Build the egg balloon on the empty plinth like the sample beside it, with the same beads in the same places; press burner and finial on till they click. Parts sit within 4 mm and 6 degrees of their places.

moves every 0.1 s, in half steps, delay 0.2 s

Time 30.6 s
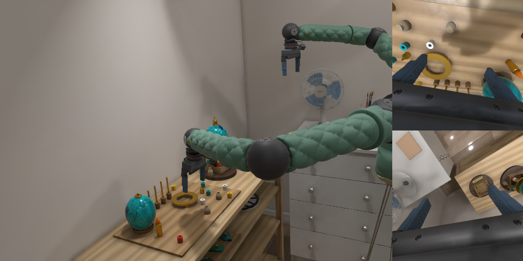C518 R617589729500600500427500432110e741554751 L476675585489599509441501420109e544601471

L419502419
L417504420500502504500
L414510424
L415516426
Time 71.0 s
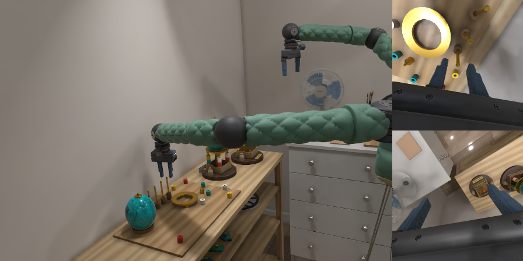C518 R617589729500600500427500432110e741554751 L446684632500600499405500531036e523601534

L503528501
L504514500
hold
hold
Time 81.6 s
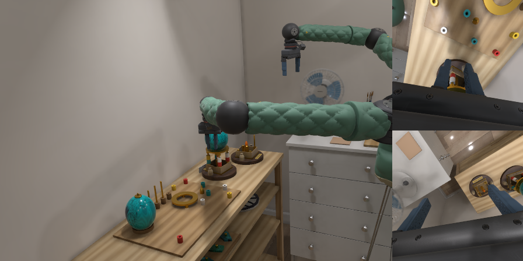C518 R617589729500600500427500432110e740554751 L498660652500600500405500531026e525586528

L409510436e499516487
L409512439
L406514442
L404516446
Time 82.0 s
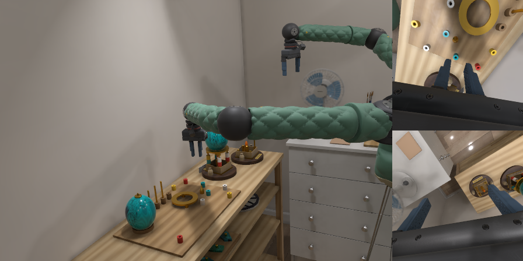C518 R617589729500600500427500432110e741554751 L479663639500600500405500531026e526589521

L406520450e496514521
L402522452
L403524458
L405532461
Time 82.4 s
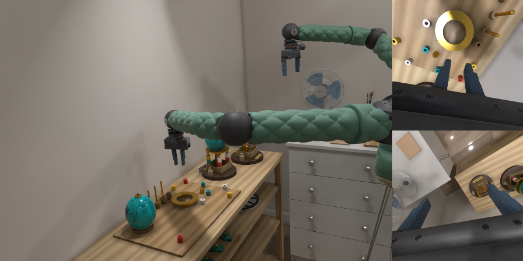C518 R617589729500600500427500432110e741554751 L458667628500600500405500531026e525592520

L421536469e490524556
L446534482
L470524491
hold
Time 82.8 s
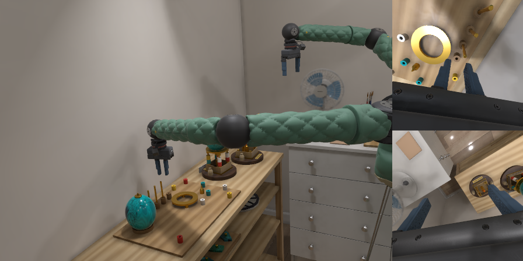C518 R617589729500600500427500432110e741554751 L441675621501600500405501531026e524596526

L502498499
hold
hold
hold
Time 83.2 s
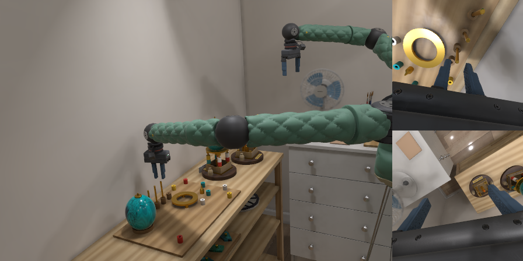C518 R617589729500600500427500432110e741554751 L440677621500600500405500531026e524597527

hold
L505496504
L506494503
hold
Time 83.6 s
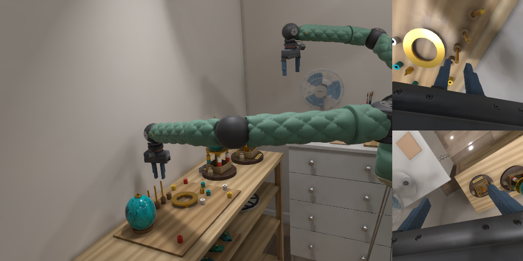C518 R617589729500600500427500432110e741554751 L440677622500600500405500531026e524597527

hold
hold
L502508499
L502522499500498500500
L503538498
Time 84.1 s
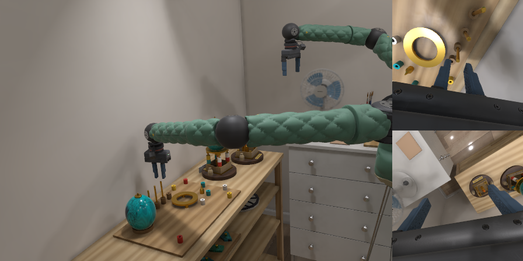C518 R617589729500600500427500432110e741554751 L440677621500600500405500531026e524597527

L503542498
L503546498
L502542499e495524537
L503534498
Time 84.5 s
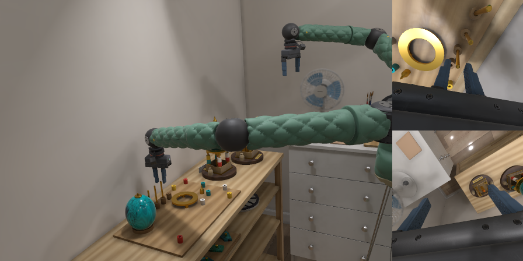C518 R617589729500600500427500432110e741554751 L440685621500600500405500530026e524601528

L504520500
L504508500
hold
hold
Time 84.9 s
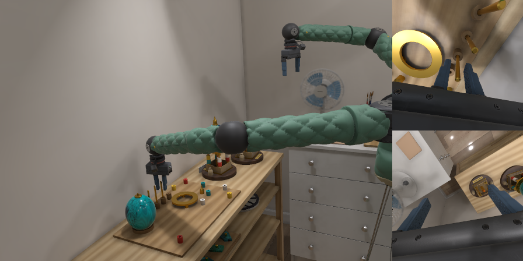C518 R617589729500600500427500432110e741554751 L440692621500600500405500530026e523603529

hold
hold
hold
L503494498
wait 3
L502494499500500500474
hold
hold
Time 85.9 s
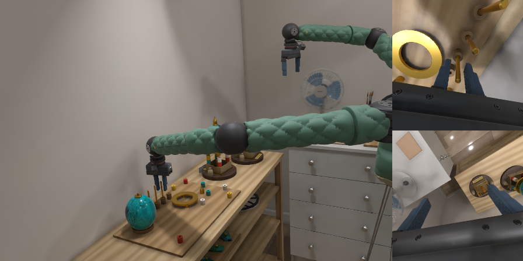C518 R617589729500600500427500432110e741554751 L440692621500600500405500530009e523603529

L504496500
L504484500
L504462500
L507446501
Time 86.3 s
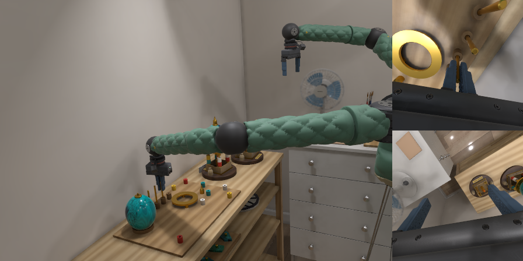C518 R617589729500600500427500432110e741554751 L440691621500600500405500530007e523603529

L514444501
L536448507e502480503
L566448516
L586444523
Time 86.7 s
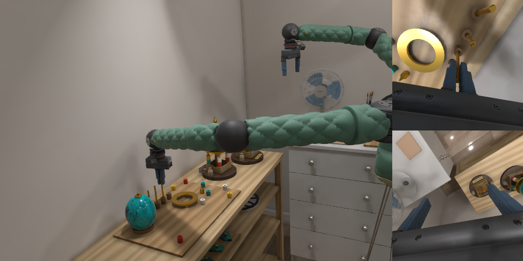C518 R617589729500600500427500432110e741554751 L443682622500600500405500530007e524599526

L598444528
L602446535e503482494
L604450538e502478503
L605450545e499482514
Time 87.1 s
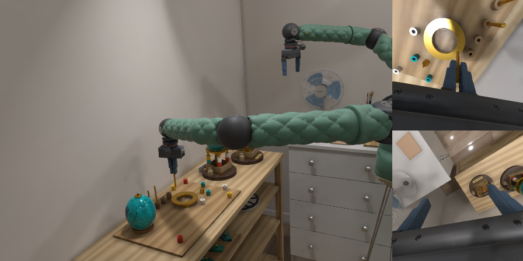C518 R617589729500600500427500432110e741554751 L461672627499600500405499530007e525594519

L602454548e498482522
L600454552
L600456556
L600456561e494486547
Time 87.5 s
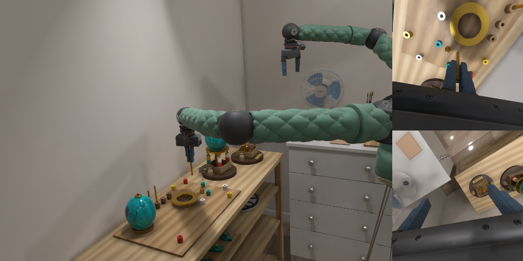C518 R617589729500600500427500432110e741554751 L481663637500600500405500530007e526589518

L599462562e494478556
L594462567e494480563
L592464570e494482572
L587468573e495484578
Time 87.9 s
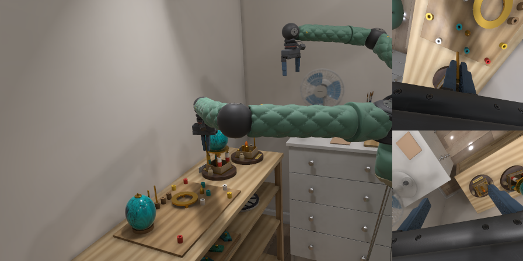C518 R617589729500600500427500432110e741554751 L501655650500600500405500530007e526585525

L588470579e497484584
L582472582e499482592
L580474586e502480602
L576478591e505486607
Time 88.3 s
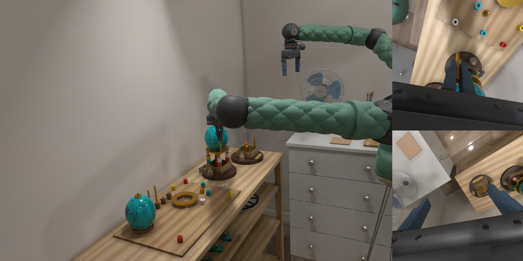C518 R617589729500600500427500432110e740554751 L518650665500600500405500530007e525580539

L573480594e508488610
L568484597e511494615
L563486600e516496615
L556492601e520502619
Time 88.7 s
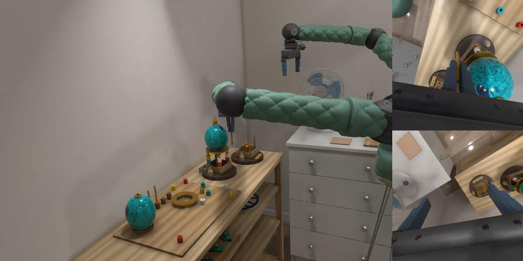C518 R617589729500600500427500432110e740554751 L532646685500600500405500530007e527576558

L550496603e525506619
L545498605502502499500e530510623
L542502609e535514625
L535510609e540522624
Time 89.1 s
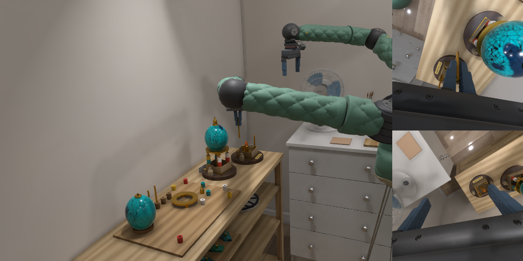C518 R617589729500600500427500432110e740554751 L543646709501600500405501531007e531575580

L532516611501500502500e546528628
L523522606e549536621
L517530605e555544623
L512542603e560552624
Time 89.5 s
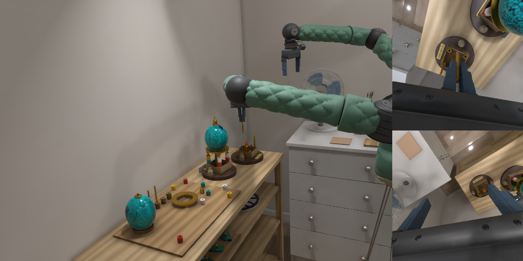C518 R618589730500600500427500432110e741554751 L549650732501600500405501531007e540578603

L504552598e563560618
L500566582e560570604
L498584570e559582593
L496582546e548576574
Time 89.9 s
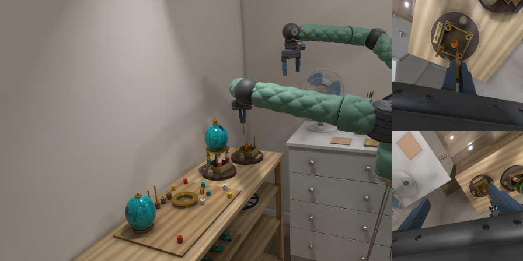C518 R618589730500600500427500432110e741554751 L551663752501600500405501531007e551587623

L495570524e536562553
L495546503
L498518497
hold
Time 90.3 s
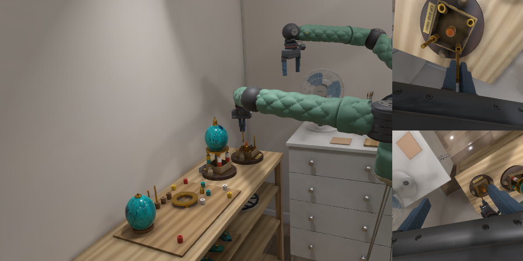C518 R617589730500600500427500432110e740554751 L550675758500600500405500531007e555596631

hold
hold
hold
hold
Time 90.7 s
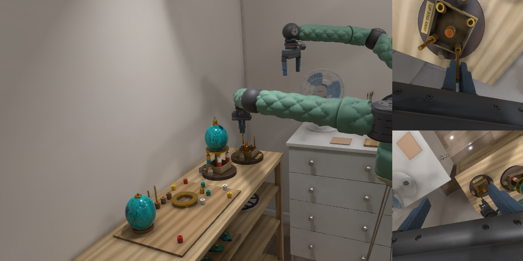C518 R618589729500600500427500432110e741554751 L550676757500600500405500531007e555596631

L496496493
L496496493
L497496495
hold
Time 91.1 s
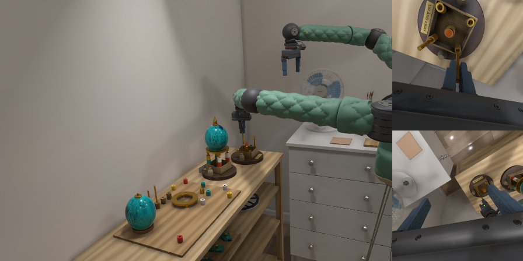C518 R618589730500600500427500432110e740554751 L549676757500600500405500531007e555596631

hold
L503504496
L503512496
L500518496
L500518496
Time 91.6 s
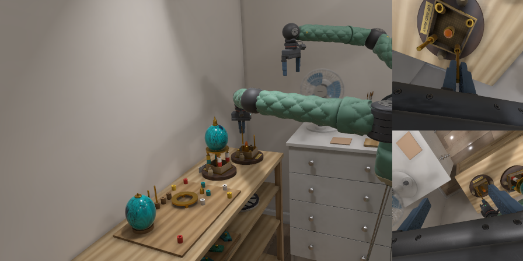C518 R618589730500600500427500432110e741554751 L550678757500600500405500531007e555598631

L500524496
L501530497
L501534497
L501530497e522532527
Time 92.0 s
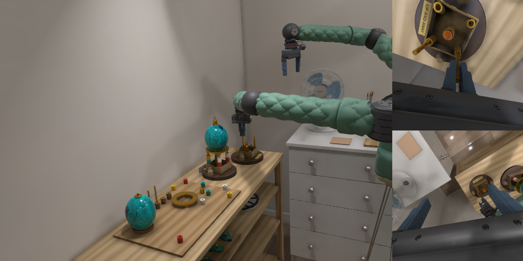C518 R618589729500600500427500432110e740554751 L550683757500600500405500531007e555601631

L500522496
L500512496
L500504496
hold
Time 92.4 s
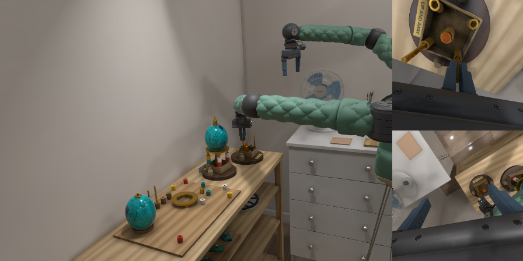C518 R618589730500600500427500432110e740554751 L550689757500600500405500531007e556603632

hold
hold
L499500498500500500519
hold
hold
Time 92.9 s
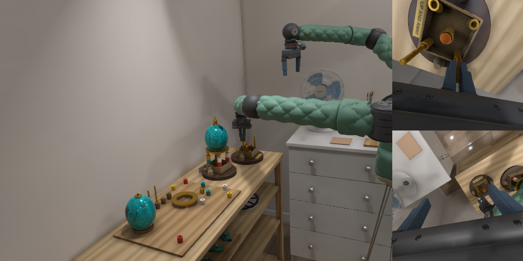C518 R618589730500600500427500432110e740554751 L550689757500600500405500531007e556603632

hold
L502482495
L502458495
L500440496
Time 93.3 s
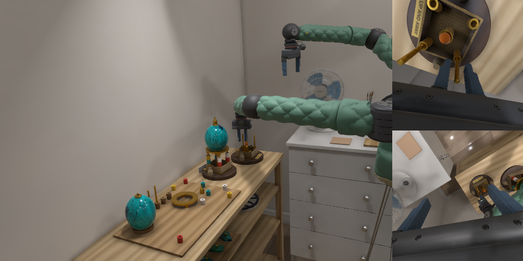C518 R617589730500600500427500432110e740554751 L550689757500600500405500531026e556603632

L500434496
L502440478e501480502
L502448455
L499454425
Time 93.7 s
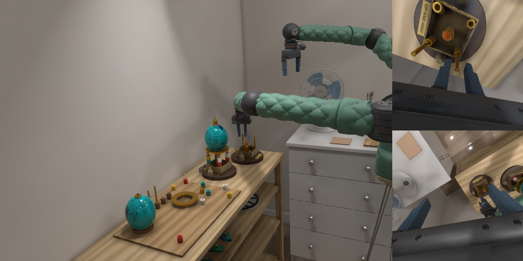C518 R618589729500600500427500432110e740554751 L550678757500600501405500531026e554597629

L496454402
L490450391e450472418
L487452386e453470416
L483456388e458478416
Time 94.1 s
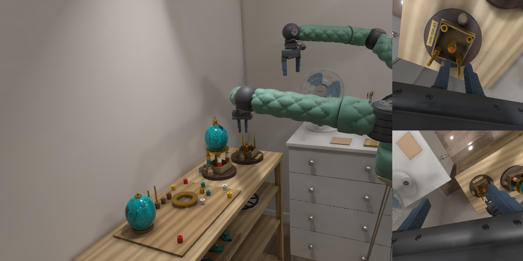C518 R617589729500600500427500432110e740554751 L549669741500600501405499531026e543588612

L477458385e458484409
L472464388e464490410
L466466389e468490410
L461470389e472494408
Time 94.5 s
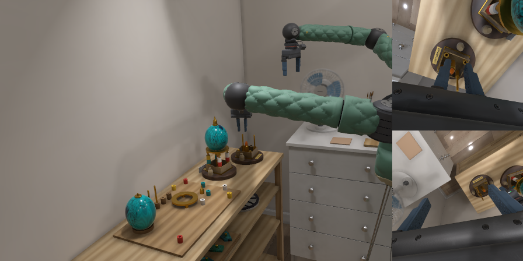C518 R618589729500600500427500432110e741554751 L545661719500600501405499531026e533581590

L456470387e474498404
L452474389e478504407
L448476394e484502413
L442480395
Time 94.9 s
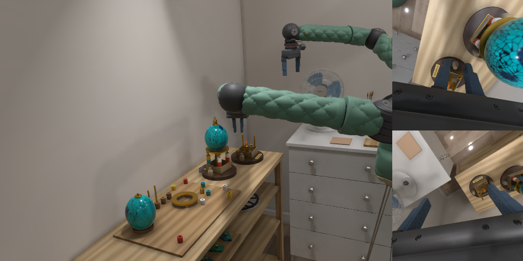C518 R617589729500600500427500432110e741554751 L536654694500600501405500531026e528579567

L438484397
L435488399e492514420
L434490406e496512427
L428494407e498516430
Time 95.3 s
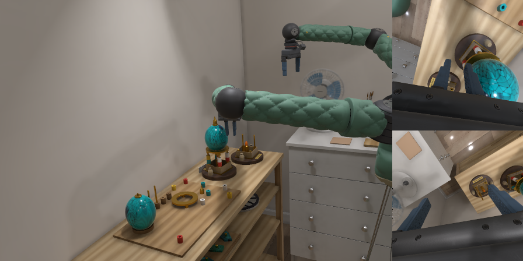C518 R617589729500600500427500432110e741554751 L523652673500600501405500531026e525580546

L424500409e499522436
L423502415e501518444
L417504416e502518451
L416506423e502518462
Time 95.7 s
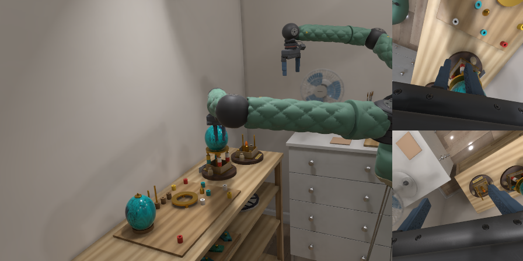C518 R617589729500600500427500432110e740554751 L507652654500600501405500531026e526582528

L413512425e502520467
L413514430e501520477
L412518432e500520484
L406522433e498522492
